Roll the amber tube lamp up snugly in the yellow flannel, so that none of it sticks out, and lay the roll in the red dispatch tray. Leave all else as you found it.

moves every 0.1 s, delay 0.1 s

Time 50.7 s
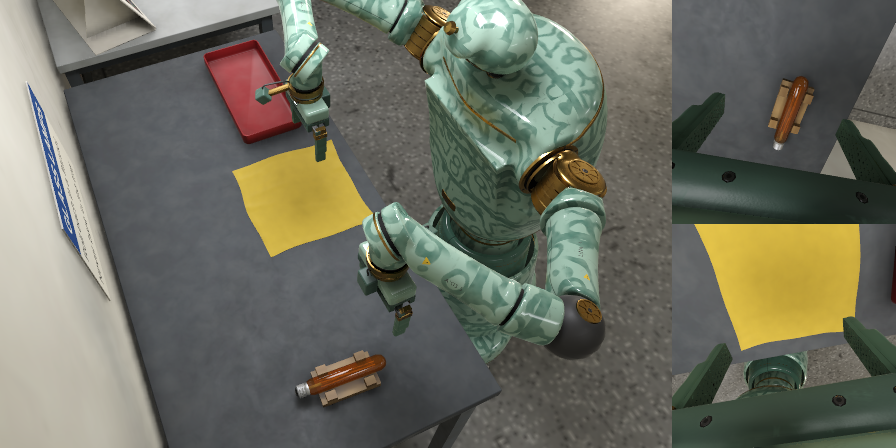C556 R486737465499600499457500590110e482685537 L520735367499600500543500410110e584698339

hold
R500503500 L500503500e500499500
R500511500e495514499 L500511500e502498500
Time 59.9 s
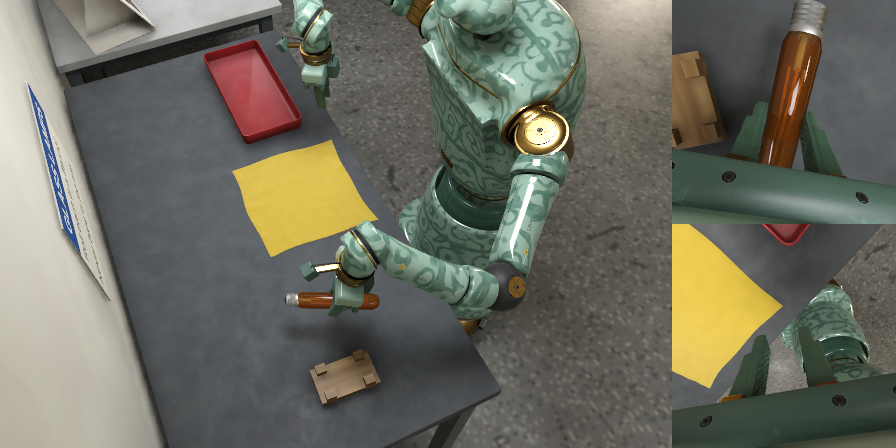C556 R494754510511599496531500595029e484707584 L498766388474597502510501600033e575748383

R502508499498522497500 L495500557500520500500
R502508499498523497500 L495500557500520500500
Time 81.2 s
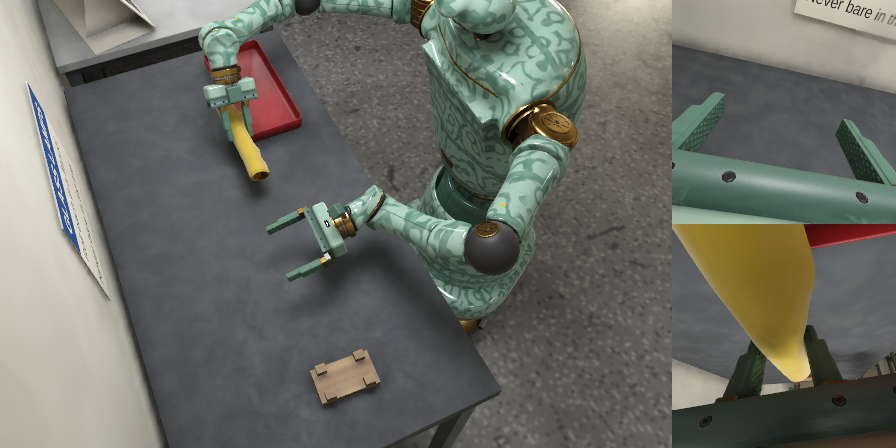C556 R444762495517580443590510542036e481728580 L470759407410521462462500592110e567716384

R493500551502500497500
R492499551502500497500
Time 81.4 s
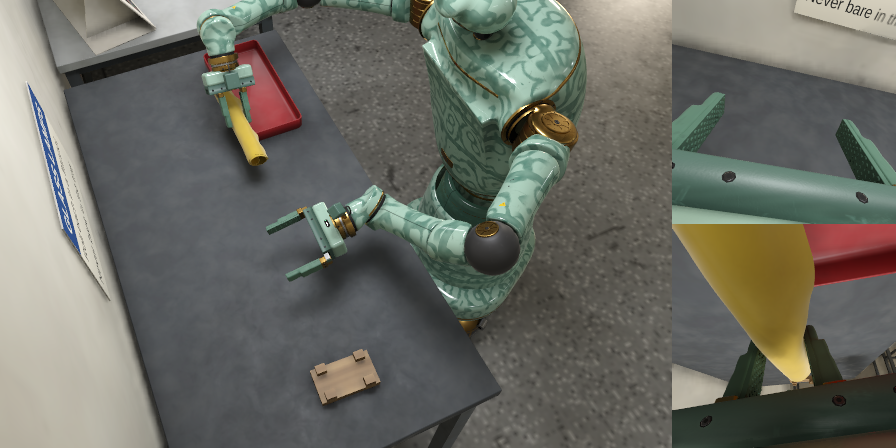C556 R442762506519581444590508542036e483727587 L470759407410521462462500592110e567716384

R492499551501500497500
R492499550501500497500
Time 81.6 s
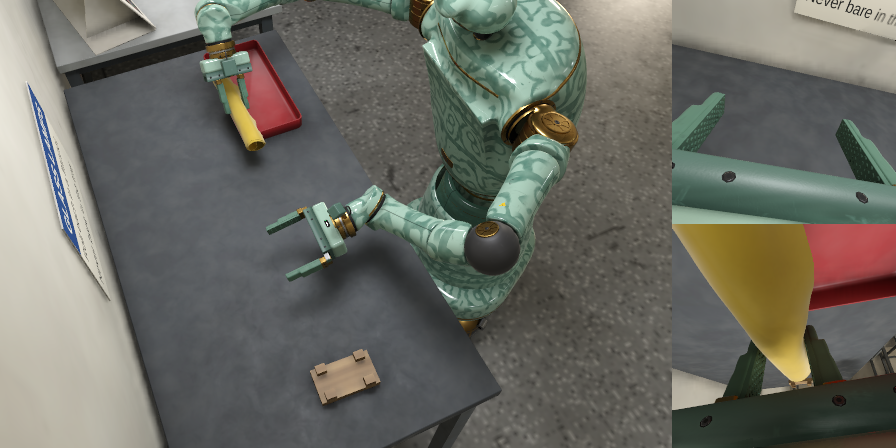C556 R440762517521580444591506542036e485726592 L470759407410521462462500592110e567716384

R492499550
R494501549502500498500
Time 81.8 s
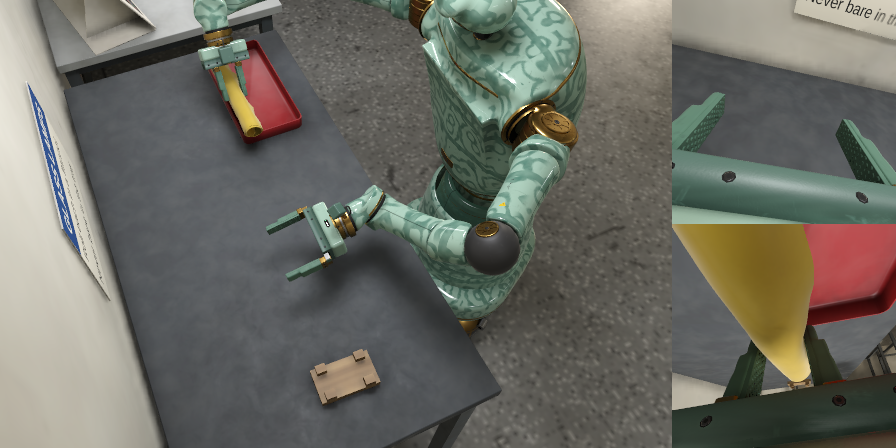C556 R438762528522580445591504542036e487726596 L470759407410521462462500592110e567716384

R497508547502500497500
R499514540
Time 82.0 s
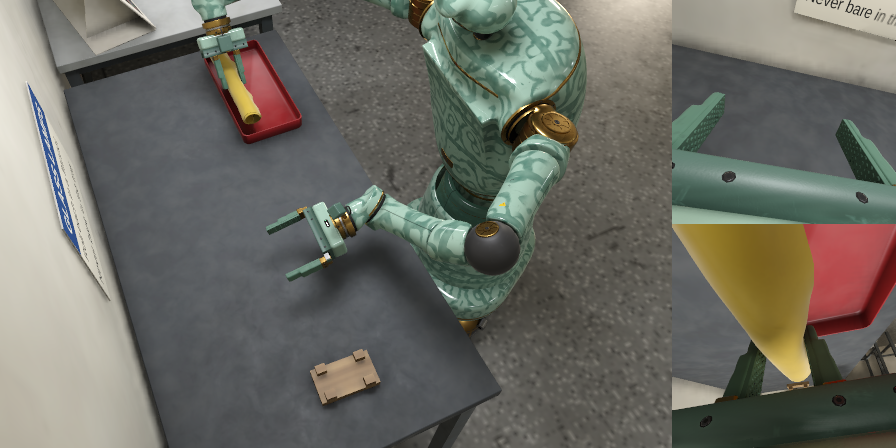C556 R437764539524581446591502542036e489725600 L470759407410521462462500592110e567716384

R500511524501499498500
R501503508501500499500
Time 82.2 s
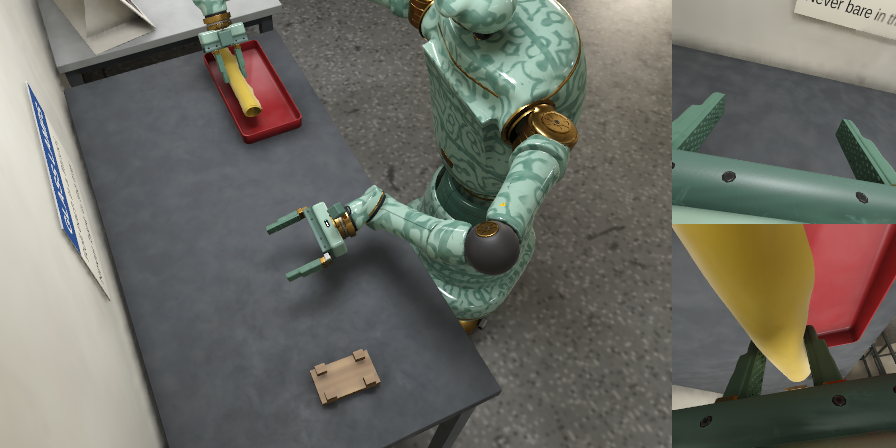C556 R436767545525580446591500542036e490726601 L470759407410521462462500592110e567716384

R501499500
hold
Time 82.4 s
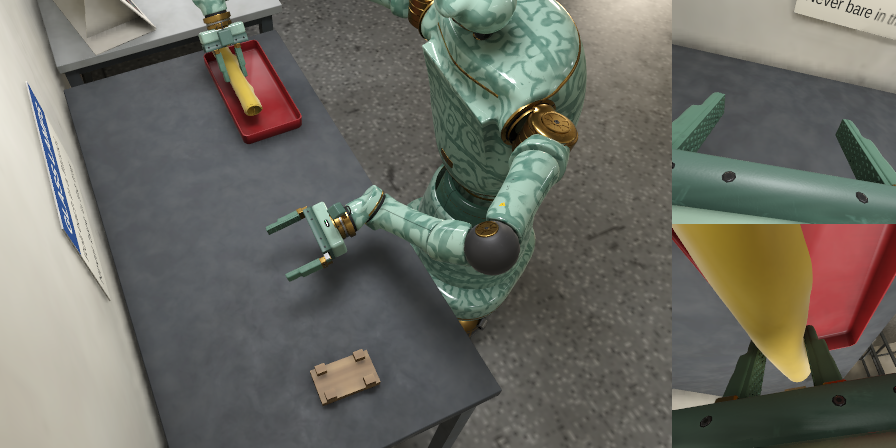C556 R436767545525581447591500542036e490726601 L470759407410521462462500592110e567716384

hold
hold
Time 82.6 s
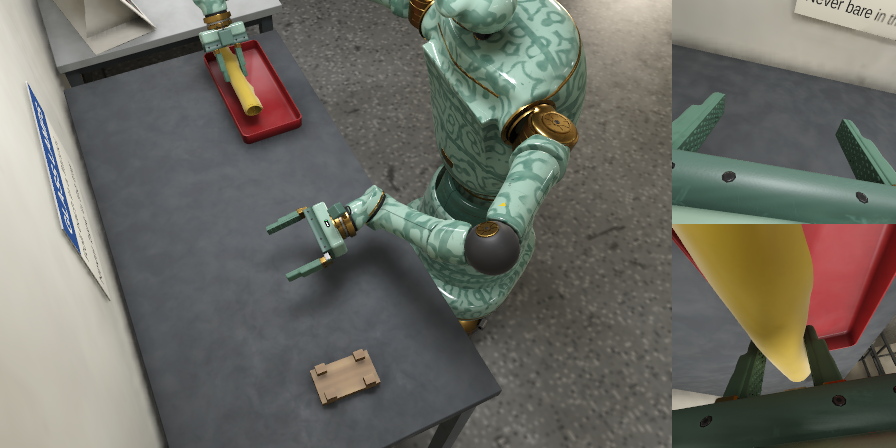C556 R436767545525581447591500542036e490726602 L470759407410521462462500592110e567716384

hold
R504515501
R508529503
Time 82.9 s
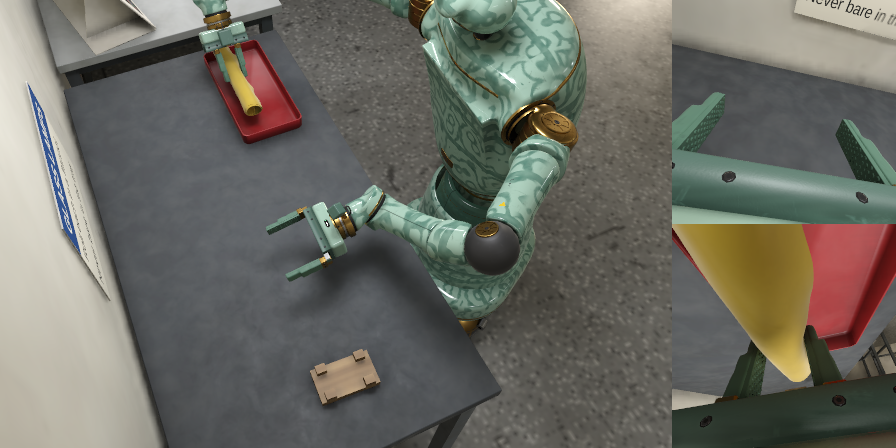C556 R436767545525581447591500542036e490726602 L470759407410521462462500592110e567716384

R512528505
R514521506
